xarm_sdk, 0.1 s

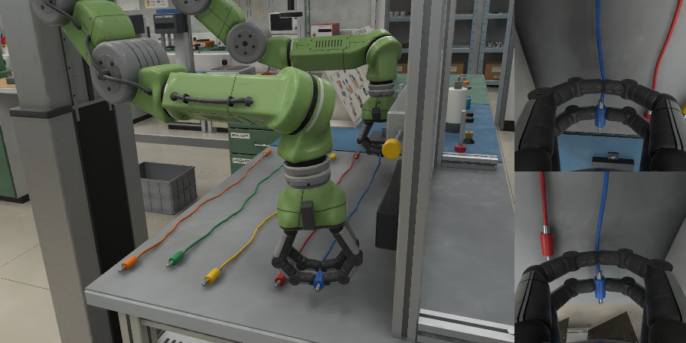R 566 -294 25, 12 2 -99, 98 19 12, 0, tips 18 -7 129, 18 4 129, -18 10 128, -18 -12 127. L 564 275 31, 7 0 -100, -100 3 -7, 0, tips 18 7 128, 18 -3 129, -18 -11 129, -18 12 127. Base. Camera 719 -853 395, -38 86 -33, 92 39 -5
right.set_servo_cartesian([566.3, -293.7, 25.2, 173.1, 0.4, 100.8])
right.set_gripper_position(0)
right.move_thumb(18.2, -7.1, 128.7)
right.move_index(18.4, 3.8, 129.5)
right.move_middle(-18.4, 10.5, 128.3)
right.move_ring(-18.4, -12.4, 127.3)
left.set_servo_cartesian([564.2, 274.8, 31.3, -176.0, 0.1, -91.6])
left.set_gripper_position(0)
left.move_thumb(18.4, 6.6, 128.3)
left.move_index(18.4, -3.5, 129.1)
left.move_middle(-18.4, -10.6, 128.8)
left.move_ring(-18.4, 12.2, 127.4)
base.move(0.0, 0.0, 0.0)

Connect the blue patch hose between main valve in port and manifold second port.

right.set_servo_cartesian([532.1, -290.6, 43.6, 173.8, 0.4, 106.9])
right.set_gripper_position(1)
right.move_thumb(18.3, 9.6, 116.3)
right.move_index(18.4, -23.3, 106.4)
right.move_middle(-18.4, -15.0, 109.1)
right.move_ring(-18.4, 13.6, 110.3)
left.set_servo_cartesian([526.1, 266.2, 45.7, -176.5, 0.0, -99.8])
left.move_thumb(18.4, -9.4, 116.1)
left.move_index(18.4, 22.3, 107.7)
left.move_middle(-18.4, 16.1, 109.0)
left.move_ring(-18.4, -13.8, 110.4)
